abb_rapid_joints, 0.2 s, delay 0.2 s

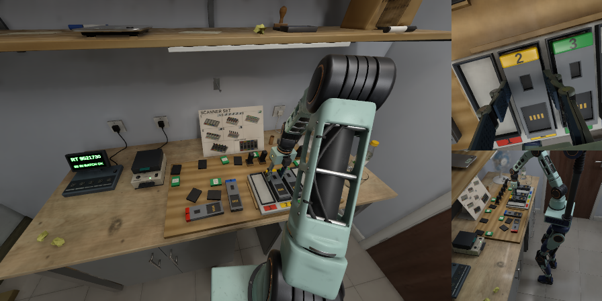R joints 20 34 1 107 -1 39 -27, 482 -152 85, 0 0 -100, 15 -99 0, 57. Torso joints 420. Base. Camera 4 131 703, 74 -4 -67, -5 -100 0
MoveAbsJ [19.5,33.8,1.1,106.9,-0.6,39.3,-26.6], vmax, fine, tool0;
g_MoveTo 56.9;
Set_torso [419.8];
Set_base [0.0,0.0,0.0];

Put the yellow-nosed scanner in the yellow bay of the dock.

MoveAbsJ [19.6,34.5,1.1,107.0,-0.6,38.6,-26.6], vmax, fine, tool0;
g_MoveTo 67.1;
Set_base [0.1,0.0,0.0];
